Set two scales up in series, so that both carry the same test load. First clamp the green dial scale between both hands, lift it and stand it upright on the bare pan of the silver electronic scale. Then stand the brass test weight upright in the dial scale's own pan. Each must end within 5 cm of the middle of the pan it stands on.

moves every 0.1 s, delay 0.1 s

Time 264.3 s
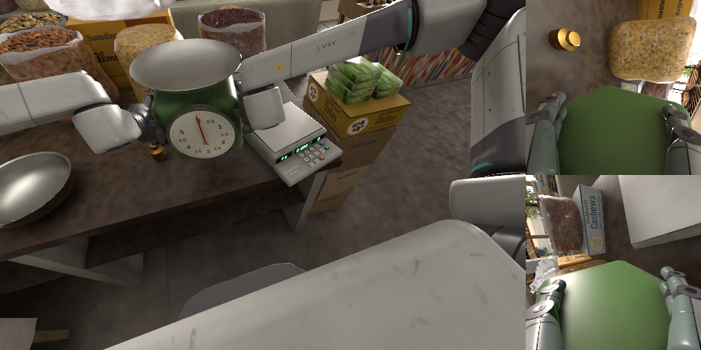C554 R484594387470555578518584448126t500424645i512574647m488574646e586517332 L424594375496555583495417555126t500577644i512426647m488425646e365535259

R528487508501500502500t500490495e527503489 L567486522502510499500t500506497e534494539
R527488508502500501500e526504488 L567488521502511499500t500507497e534497539
R526489507502500501500m500488504e528512489 L567489520502511499500t500507497m500515505e535500537
R526488507502500501500e530519488 L568489519502511499500t500507497e538501536
R526488507502500501500m500487504e529522487 L568489518502511499500m500515505e539501534
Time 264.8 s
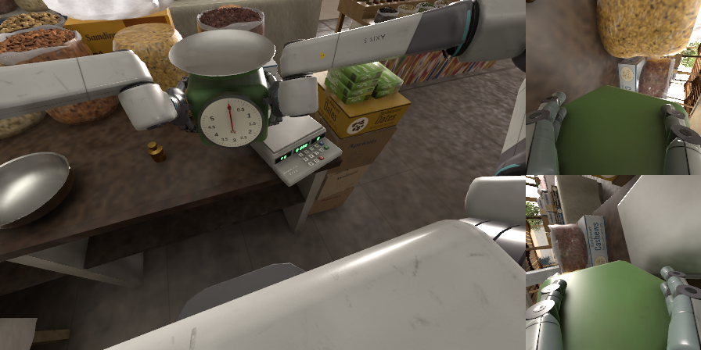C554 R506592394477555580514584447126t500425645i512574647m488575646e603521324 L445592387503555583500417555126t500575646i512426647m488425646e377533275

R526488507502500501500e526522487 L569490517502511498500m500516505e540503531
R525488508502500501500t500489495 L569490517502511498500e542504530
R524487509502500501500m500486504 L568488517502511499500m500516505e544504528
R523488508502500501500 L568490515501511499500e546505526
R523488508502500501500e516517486 L569490515501511498500t500508496m500517505
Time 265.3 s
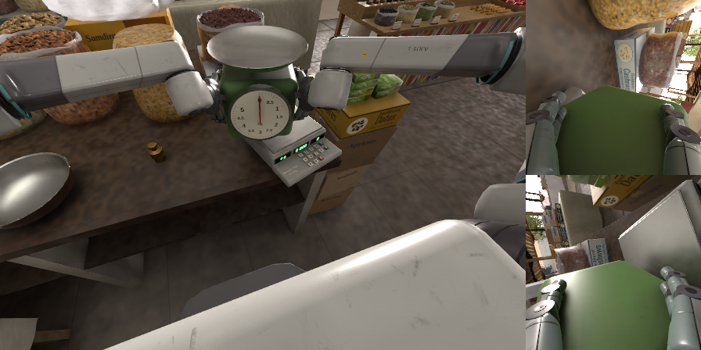C554 R529593402484555582509583446126t500425645i512574647m488574646e621534312 L469592400510555583505417555126t500575646i512426647m488425646e397536290

R522489508502500501500 L569492513502511498500
R519493507502499501500 L566495511502511498500
R512497506503499502500m500486505 L560500507502510498500t500508496
R503502504 L552505503502509498500
R492506500502497501500 L542510497
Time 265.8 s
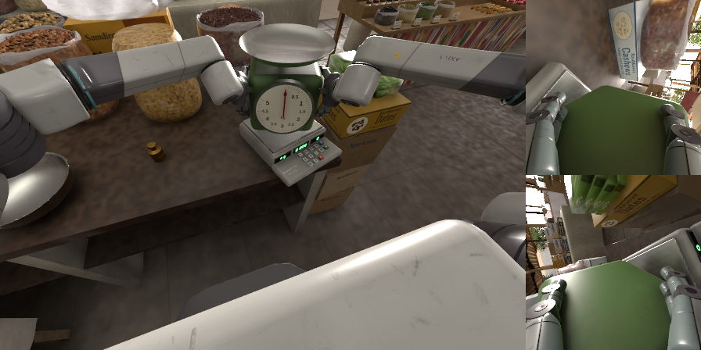C554 R548595408490555583505584445126t500425645i512574647m488574646e628542304 L487595410517556581509417555126t500575645i512426647m488426647e412541297

R484506498 L534511493
R478503496 L528507490
R477500495 L528503488
R479499495 L527502489
R482500495501495501500 L526503489501506499500
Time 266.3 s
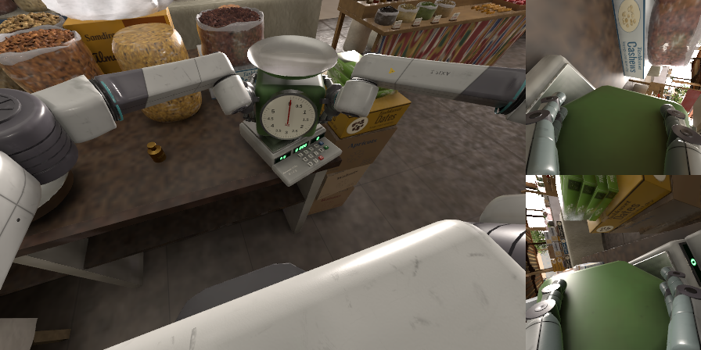C554 R550603409491555583505583445126t500425645i512574647m488574647e628543305 L490604412517555581509417555126t500575645i512426647m488426647e415546298

R486500495t500490495m500486504 L520503491t500507497
R490501496501497500500 L514502494501504500500m500513504e510502502
R494500498501498500500t500496498m500491502 L506501497501502500500t500502499m500509503
R499500499501499499500t500499500m500495502 L498499499502501501500t500499501m500505502
R504499498t500501501m500498501 L492499499t500497501m500503501
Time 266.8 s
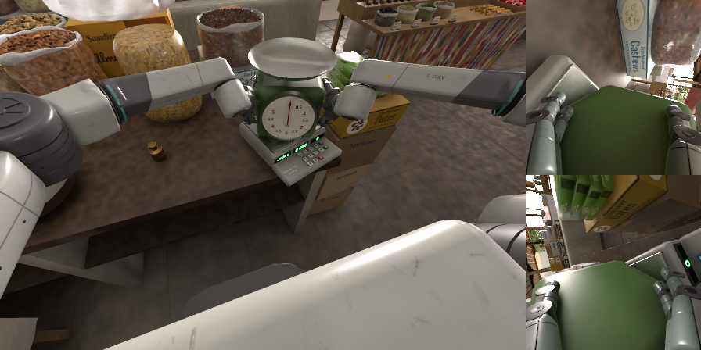C554 R551606410490556582505583444126t500416641i512574647m488566649e627543307 L490606413518556581510417556126t500582642i512426647m488435650e416547299

R508498498t500504502m500501500 L488498500t500495502m500499500
R508498498501500500500t500506503m500506498 L489498500501500500500t500495502m500493498
Rt500507503m500509497 L495498499t500496502m500490497
Rm500508497 Lm500491497
hold
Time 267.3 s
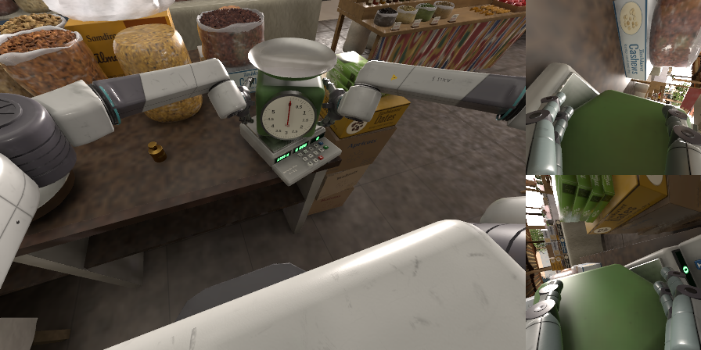C554 R554606410490555583506583445126t500421644i512574647m488568649e629545305 L486606413518555581511417554126t500577645i512426647m488432649e414547299

Rm500503499 L499498498
Rt500501500
hold
R498497497
hold
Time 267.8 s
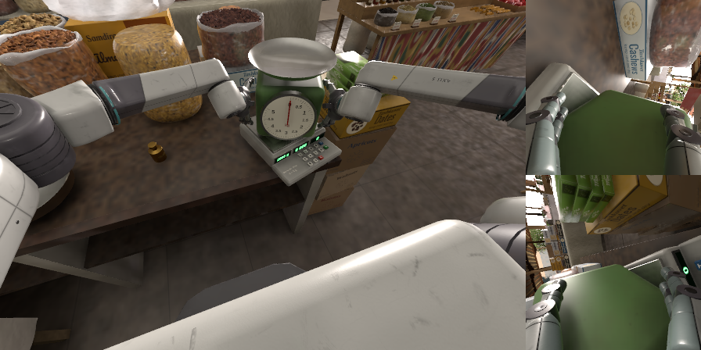C554 R554607410490555583506583445126t500425645i512574647m488574647e629545304 L486606413518555581511417554126t500576645i512426647m488427647e414547299

hold
R500497498 L498498498t500499500i500501500
R506496495 L492496496t500493500i500506500m500505499
R512495492 L485494492t500488500i500512500m500511499
R510496491 L483490484t500488500i500512500
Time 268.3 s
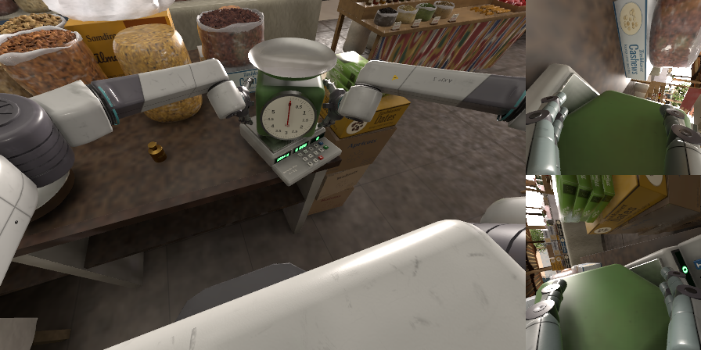C554 R555606409490555583506583445126t500425645i512574647m488574647e631546301 L484606413518555581511417554124t500572646i512430647m488430647e411546298

R505496492 L485488475t500490500i500511500m500511500
R501497492 L483487467500499502500t500493500i500504500m500505500
R502498492 L477489463499499505500t500495500i500504500m500505500e473480486
R503499491 L469492463499497510500t500501500m500502500e477476486
R504498490 L464496467498495515500t500491502i500513501m500512501
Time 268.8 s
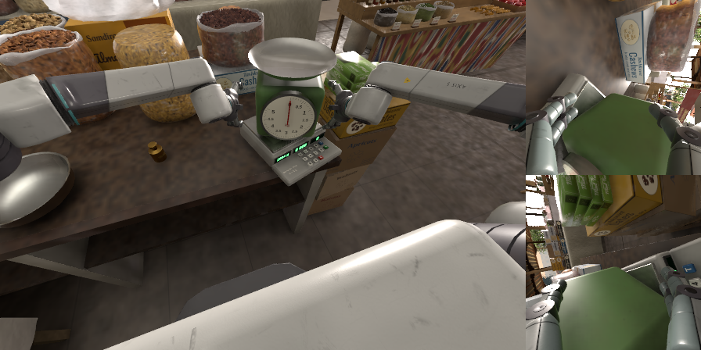C554 R558605405490555583506583445126t500425645i512574647m488574647e634548297 L475601399515556582514417554099t500558646i512442647m488442647e397537291

R504498490 L464501473497493518500t500501500i500502500m500502500
R505498490 L465504478495493518500t500495500i500504500m500505500
R506498491 L465506481495493519500t500483499i500512500m500512500
R507497493 L466507484495493518500t500501499i500497500m500497500
R507496495 L467508485494493518500e508490502
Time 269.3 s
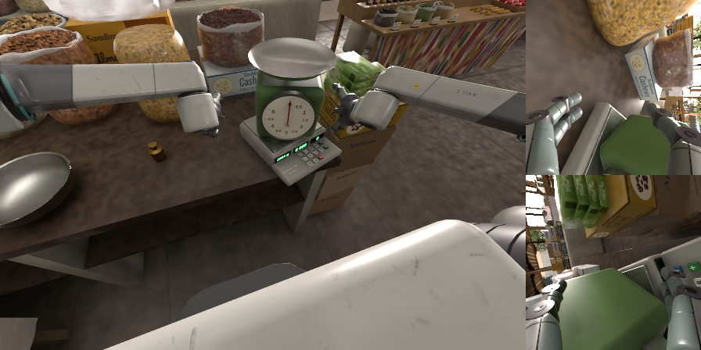C553 R561605402490555583506583445126t500425645i512574647m488574647e636550293 L458602388491561579530426561085t500552647i512450647m488450647e394531289

R508496496 L469508486493493518500i500491499e510491503
R509496498 L469508487493494518500m500496499e511493504
R509497499 L469510488493494518500e510496504
R509496501 L470509489492494517500e512499506
R508496502 L470510488491494517500e512500506
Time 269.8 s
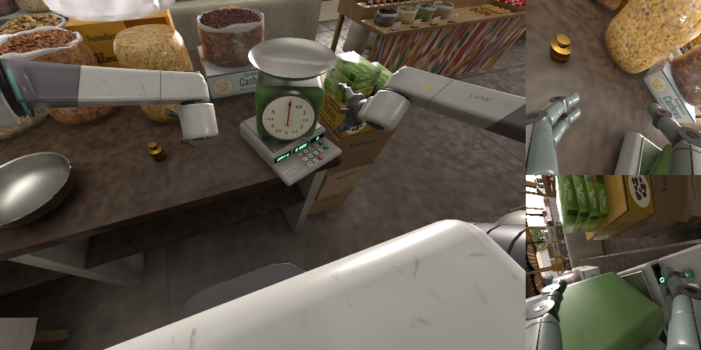C553 R565604401490555583506583445126t500425645i512574647m488574647e638553288 L441608381463562569543445572094t500557646i512445647m488445647e397527289

R508497503 L470511489491494516500
R508497503 L470512490490494516500
R508497503 L470513491490494516500
R508497502 L470514491489495516500
R508497502 L469516493489496515500
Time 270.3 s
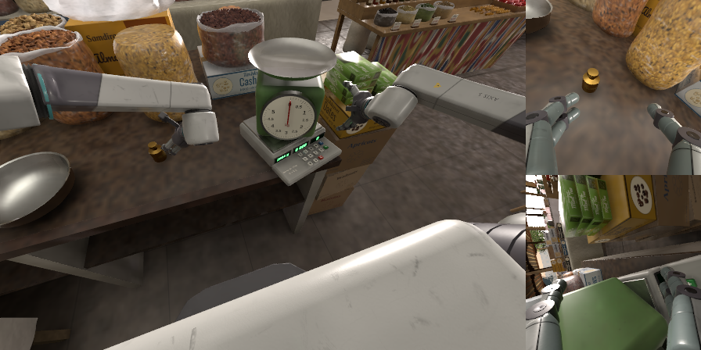C554 R570604403490555583506583445126t500425645i512574647m488574647e639554286 L424615376437557552547475584095t500557646i512445647m488445647e403529293

R508496501 L470517497489497513500
R506496499 L473519502491500509500
R505497497 L476520506492502506500e495522502
R503498496 L481515507495503503500e491521500
R501498496 L485511505e494515500
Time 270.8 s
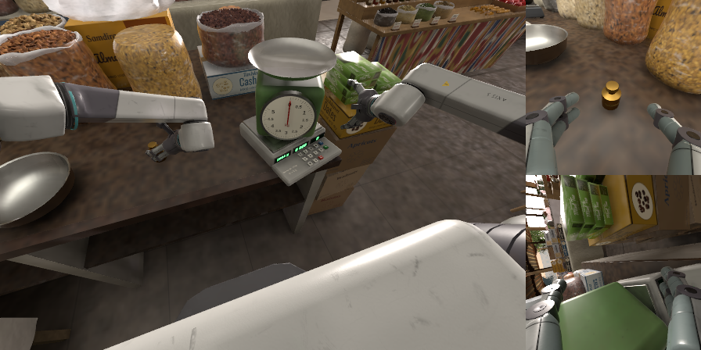C554 R573603404490555583506583445126t500425645i512574647m488574647e639555284 L411623376427553543549497587095t500557646i512445647m488445647e404535295

L492505503
hold
hold
hold
hold
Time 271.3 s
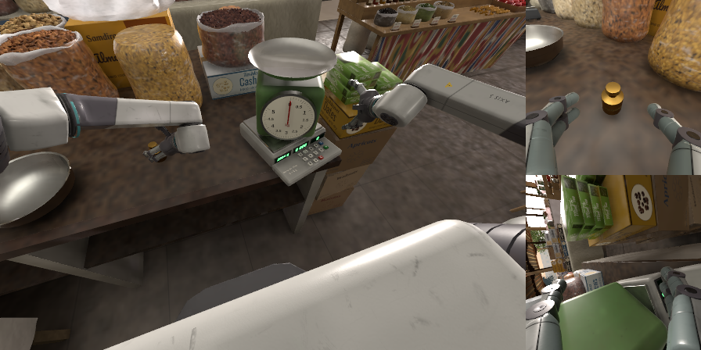C554 R574603403490555583506583445126t500425645i512574647m488574647e639555283 L408627378427553542550499587095t500557646i512445647m488445647e402539295

hold
L498499498
L498499498
hold
L499498498
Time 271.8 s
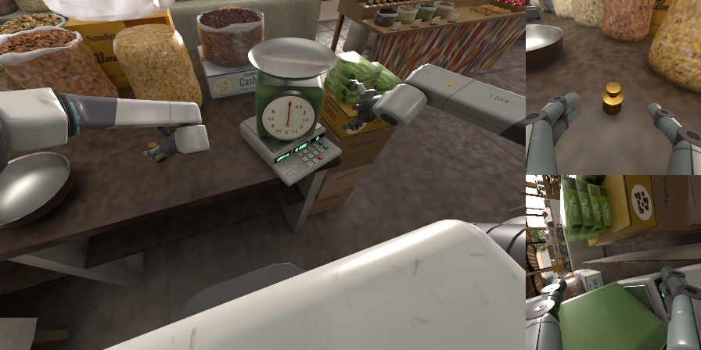C554 R574603403490555583506583445126t500425645i512574647m488574647e639555283 L407627378427553543550499587095t500557646i512445647m488445647e402539294

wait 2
L493509502t500493500i500506500m500506500
L487520506t500488500i500511500m500511500
L481529509499500501500t500488500i500512500m500512500
R498499499 L479530511i500512500m500512500
L479527511t500496500i500512500m500512500
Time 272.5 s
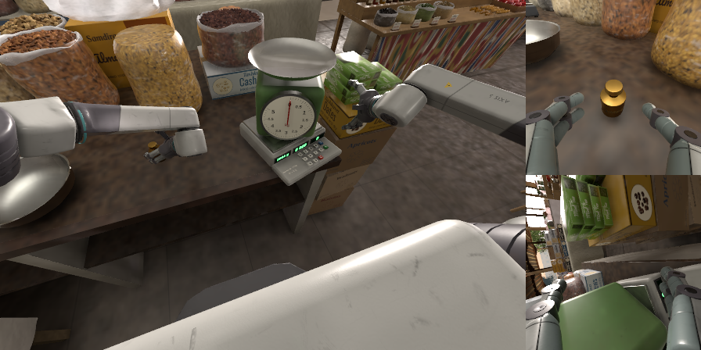C553 R574603403490555583506583445126t500425645i512574647m488574647e639555283 L403634380426553542550500587077t500547646i512453647m488453646e403544295

R499498498 L481522508t500497500i500512500m500512500
L486515506t500495500i500512500m500512500
L490509503t500492500i500512500m500512500
L495504501t500489500i500505500m500505500
Lt500488500i500498500m500499500
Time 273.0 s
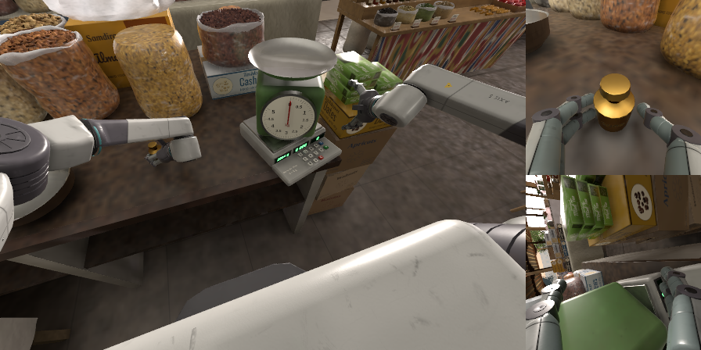C554 R574603403490555583506583445126t500425645i512574647m488574647e639555283 L394645385426553542550501587051t500539646i512470647m488470647e404554296

L500499500i500501500m500501500
Lt500489497i500512497m500512497
Lt500478492i500524493m500524493
Lt500469487i500531489m500531489
Lt500468487i500528490m500529490
